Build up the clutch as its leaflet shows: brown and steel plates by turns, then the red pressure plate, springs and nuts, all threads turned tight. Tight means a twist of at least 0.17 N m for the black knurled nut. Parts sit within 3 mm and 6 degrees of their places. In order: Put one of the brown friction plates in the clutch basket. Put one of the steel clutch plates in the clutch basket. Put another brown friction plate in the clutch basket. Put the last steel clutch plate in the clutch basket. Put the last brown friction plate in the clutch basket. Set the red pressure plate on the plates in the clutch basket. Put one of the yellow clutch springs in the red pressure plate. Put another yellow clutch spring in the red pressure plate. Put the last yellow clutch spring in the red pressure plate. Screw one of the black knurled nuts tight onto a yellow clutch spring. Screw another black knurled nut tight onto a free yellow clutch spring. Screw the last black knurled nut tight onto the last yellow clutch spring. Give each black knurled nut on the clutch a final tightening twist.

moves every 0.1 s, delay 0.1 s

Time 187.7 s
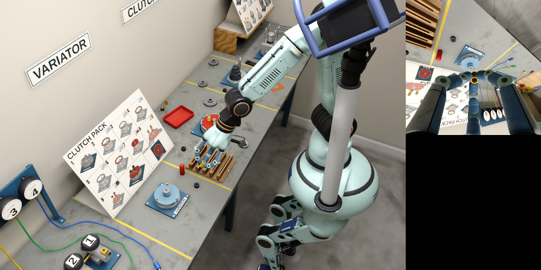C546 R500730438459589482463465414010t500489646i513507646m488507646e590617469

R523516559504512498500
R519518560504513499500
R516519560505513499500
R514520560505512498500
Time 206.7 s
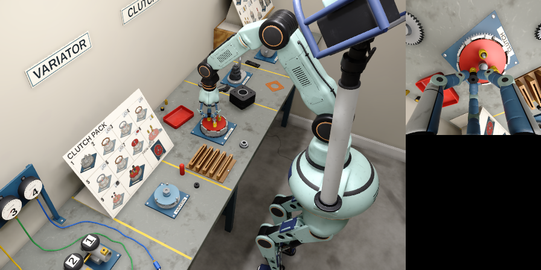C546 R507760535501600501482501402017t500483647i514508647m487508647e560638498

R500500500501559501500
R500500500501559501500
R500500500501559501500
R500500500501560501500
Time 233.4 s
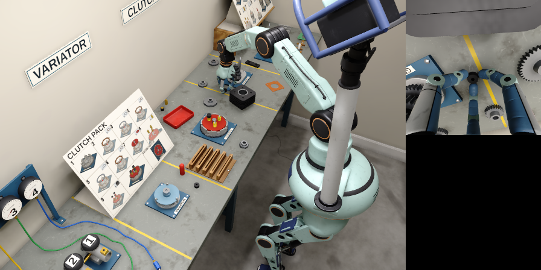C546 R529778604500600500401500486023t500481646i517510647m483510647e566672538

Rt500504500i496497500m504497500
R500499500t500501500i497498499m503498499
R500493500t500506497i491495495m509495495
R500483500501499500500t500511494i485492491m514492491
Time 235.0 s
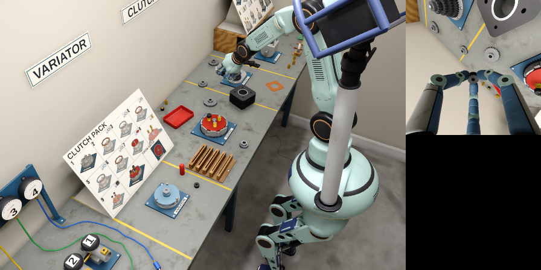C546 R523732572465581547467537413016t500483646i514507646m487508646e584623494

R487513445499467481500i484493491m513490492
R486517446493467477500
R486519452488469476500
R488521455486471476500
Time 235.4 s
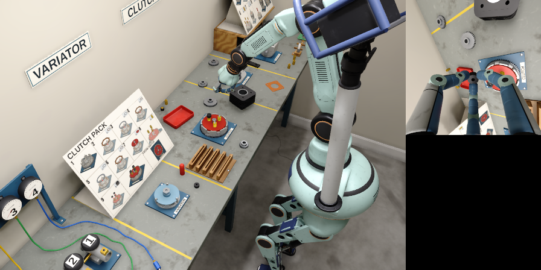C546 R518738549472592529523535409016t500483646i514508646m486508646e585621487

R488523455485473477500
R488525457486475480500
R491527466490479486500
R494527477494485492500
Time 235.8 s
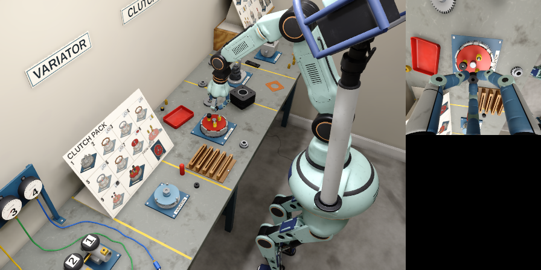C546 R514747531493600506560509420016t500483646i513508646m486508646e574627491

R497521488497492497500
R499513496
R500507499
hold
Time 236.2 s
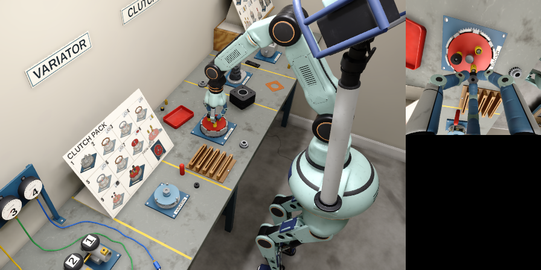C546 R513756525500600500571500430016t500483646i513508646m486508646e567632493

hold
hold
Rt500512494i485492492
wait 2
R500501501501500500500
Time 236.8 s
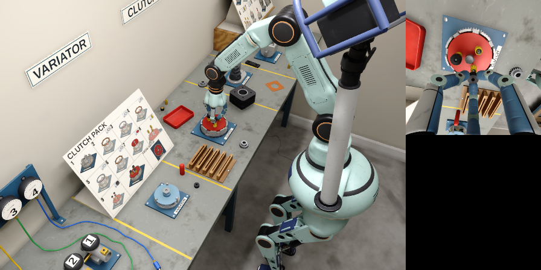C546 R513756525500600500571500430016t500483646i514508646m486508646e566632493

R500502501
R501503501501500500500
R501504501
R500504500
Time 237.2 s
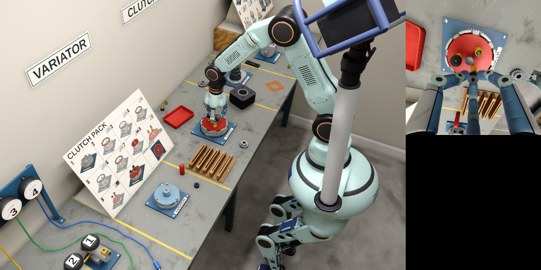C546 R513757525500600501571501430016t500483646i514508646m486508646e566632493

R500504500
R500504500
R500503500
R500500500
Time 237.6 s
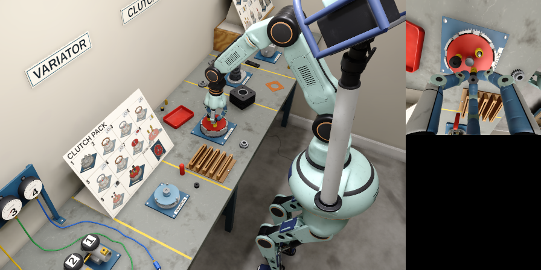C546 R513758525500600501571501430016t500484646i514508646m486508646e565633493

hold
hold
hold
hold
Ri486491491m514492492
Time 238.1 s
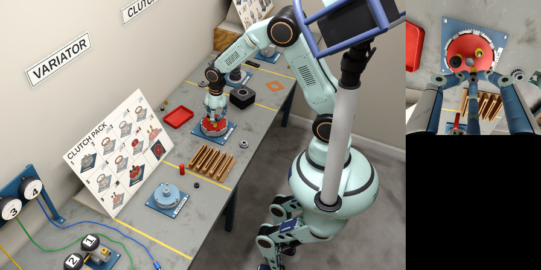C546 R513758525500600501571501430016t500483646i514508646m486508646e565633493

R500500499
hold
hold
hold
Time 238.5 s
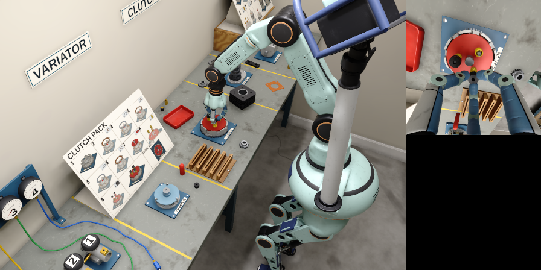C546 R513758525500600501571501430016t500484646i514507646m487508646e565633493

R500501499
R500502500
R500502500
R500502501i485493491m513490492
R500503500
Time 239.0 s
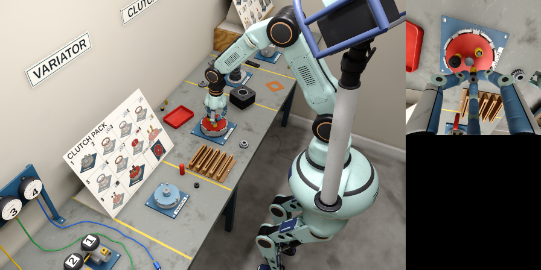C546 R513759525500600501571501430016t500484646i514507646m487508646e565633493

hold
R500502501
hold
R500500500
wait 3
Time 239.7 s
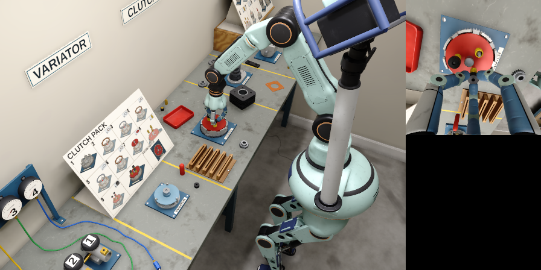C546 R513760525500600501571501430016t500484645i514508645m486508646e565633494

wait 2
R500500500500513500500
R500500500500528501500
R500501500500543501500
R500501500500553501500
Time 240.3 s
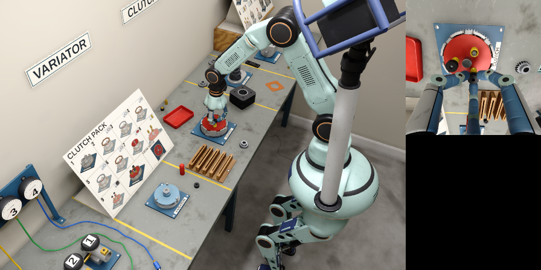C546 R513760525499600501549502413016t500484645i514508645m486508646e565633493

R500500500500556500500
R500500500500558500500
R500501500500558501500
R500501499500558501500i485493493
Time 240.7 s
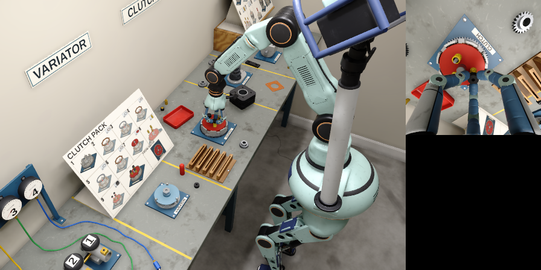C546 R513760525500600502467502405016t500484645i514508645m486508646e565633493

R500500499500558501500
R500501499500558501500
R500501499500558501500
R500501499499558501500
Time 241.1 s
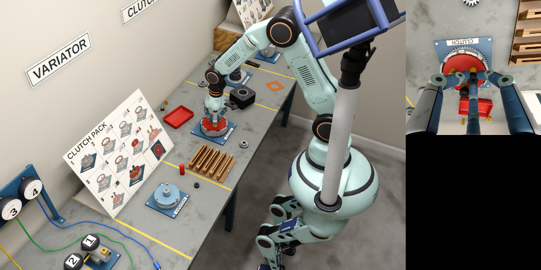C546 R513760525499600502407500463016t500484646i513508646m486508646e565633493

R500501500499559501500
R500501500500559501500
R499501499500558501500
R499500500500558501500
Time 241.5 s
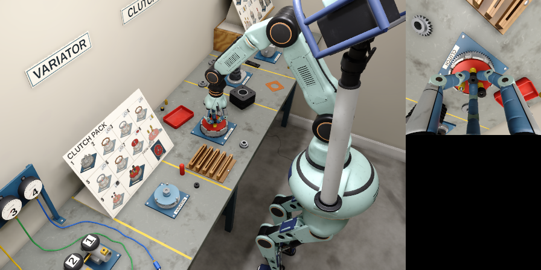C546 R513760525499600502412499547016t500484645i513508646m486508646e565633493

R499501500499559501500
R499501500500559501500
R499501500500559501500
R499501500500557501500
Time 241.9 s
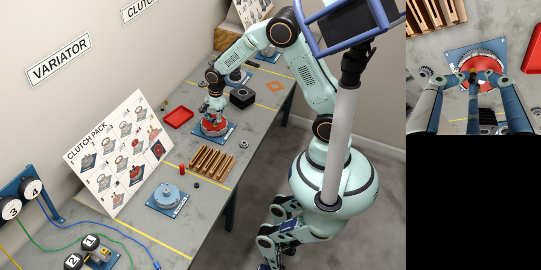C546 R513760525500600502469498595016t500484645i513508646m486508646e565633493

R500500500500557501500
R500501500500558501500
R500501500500558501500
R500500500500558501500
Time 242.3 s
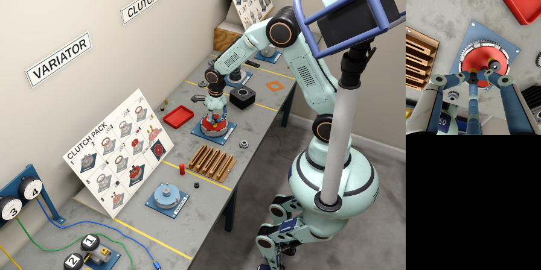C546 R513760525500600502560499580016t500484645i513508646m486508646e565633494

R500501500500558501500
R500501500500559501500
R500501500500558501500
R500501500500555501500
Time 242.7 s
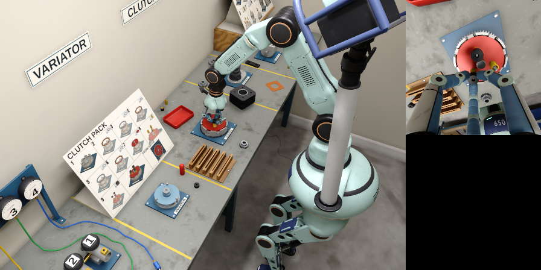C546 R513760525500600502600500506016t500484645i513508646m486508646e565633494

R500500500500534500500
R500500500500513500500
hold
hold
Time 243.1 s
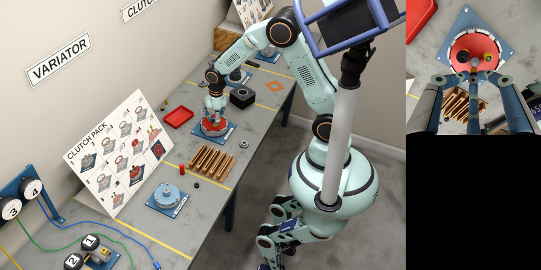C546 R513760525500600502594501465016t500484645i513508646m486508646e565633494

R500501500500491500500t500509496i489494494m511492494
R500501500500480500500t500503499i496498498m504497498
R500500500500464499500t500499500i501500500m499501500
R500500500500449499500t500497500i503501500m498502500
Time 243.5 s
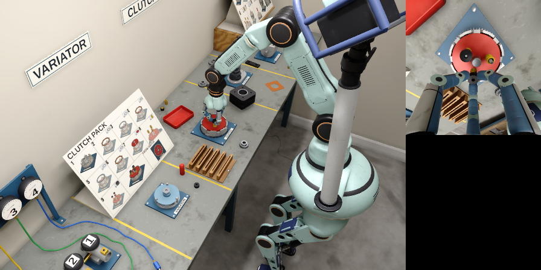C546 R513760525499600502599501485018t500483646i514509646m485508646e565633494

R499500500500441499500
R500500500500440499500
R500499500500439499500i502501500m499501500
R500499500500440500500
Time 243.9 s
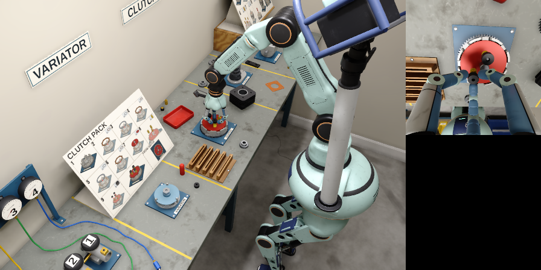C546 R513760525500600502576499565022t500481646i516510646m483510646e565633494

R500499500500440500500t500499500i502501500m499501500
R500500500500440499500m499500500
R500500500500440499500
R500500500500440499500t500499501
